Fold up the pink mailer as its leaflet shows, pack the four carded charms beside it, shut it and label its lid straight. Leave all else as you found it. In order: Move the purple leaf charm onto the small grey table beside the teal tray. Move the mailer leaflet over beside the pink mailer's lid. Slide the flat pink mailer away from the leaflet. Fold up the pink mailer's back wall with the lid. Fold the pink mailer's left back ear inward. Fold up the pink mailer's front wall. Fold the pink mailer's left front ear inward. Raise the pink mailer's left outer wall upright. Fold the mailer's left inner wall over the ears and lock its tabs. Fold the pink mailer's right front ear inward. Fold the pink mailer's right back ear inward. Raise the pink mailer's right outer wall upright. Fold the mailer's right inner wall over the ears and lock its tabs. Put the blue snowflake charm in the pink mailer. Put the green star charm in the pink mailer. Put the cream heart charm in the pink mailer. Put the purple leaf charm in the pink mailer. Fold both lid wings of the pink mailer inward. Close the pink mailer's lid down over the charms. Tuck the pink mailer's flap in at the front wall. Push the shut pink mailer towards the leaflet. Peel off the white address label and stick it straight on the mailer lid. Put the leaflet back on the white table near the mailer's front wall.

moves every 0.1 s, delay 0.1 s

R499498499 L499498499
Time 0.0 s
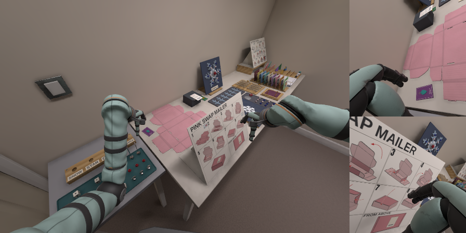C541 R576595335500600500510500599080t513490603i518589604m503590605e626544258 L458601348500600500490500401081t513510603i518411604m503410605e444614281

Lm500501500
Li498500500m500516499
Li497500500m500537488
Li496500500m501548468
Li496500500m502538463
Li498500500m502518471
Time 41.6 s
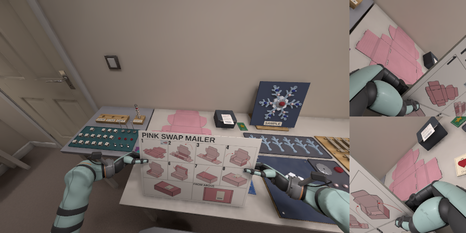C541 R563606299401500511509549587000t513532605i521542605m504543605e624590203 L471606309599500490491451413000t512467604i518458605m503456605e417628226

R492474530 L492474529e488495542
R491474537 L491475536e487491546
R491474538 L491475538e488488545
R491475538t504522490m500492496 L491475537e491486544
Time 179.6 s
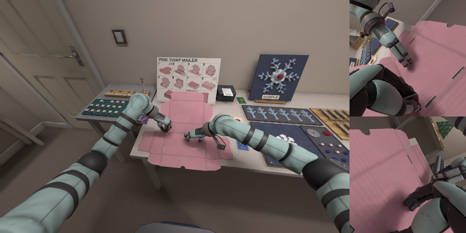C545 R522630337502597525401498512047t513510605i518569605m503570605e599585277 L485622347501600504401500512001t513468606i518455606m504456607e427599291

Ri504507500 Lt501487494i499506496m500506496
Lt501485494i499507496
Li500508496m500508496
Li500508497
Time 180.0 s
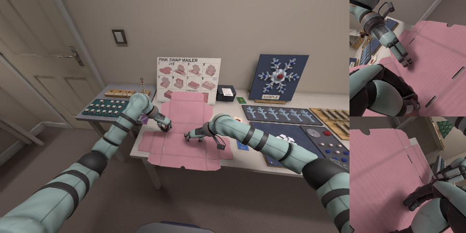C545 R522630337502597525401499513047t513510605i518569605m503570605e599585277 L485623347501600503401500512000t513467604i517456605m503456606e427599291

Rt500501499
hold
Ri504507501 L499499499501500500500
Rt500501500 L499500496503500500500
L498503494504499500500
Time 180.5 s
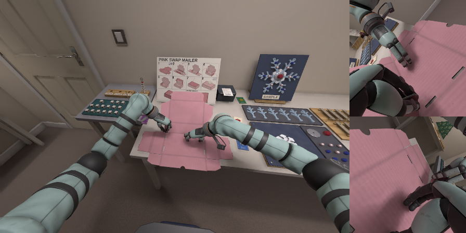C545 R522630336501597525401498512047t513509604i518569605m503570605e599585277 L485623346501600505401500512000t513467605i518456605m503456606e427599291

L498505493505499499500
Ri504508500 L498506492506500499500
L498507492506500500500
L498508493506500499500
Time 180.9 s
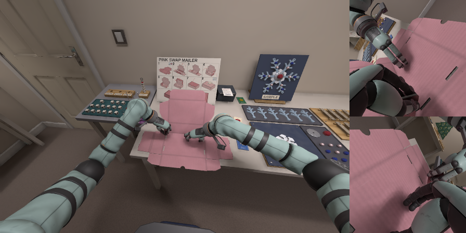C545 R522631337501597525401498512047t513510604i518569605m503570605e599585277 L484625344502599514401500511000t512467605i518457605m503457606e424604287

L499509494506500499500
Rt500500501 L499508495505500499500
L498508496504500500500
L498508498503500500500
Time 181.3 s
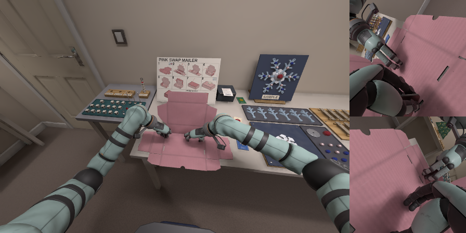C545 R522631337501597525401498512047t513510604i518569605m503570605e599585277 L484628341503597523401500511000t512467605i518457605m503457605e423609281

L499507499
Rt500499500 L499507499
L499508500
L499507501
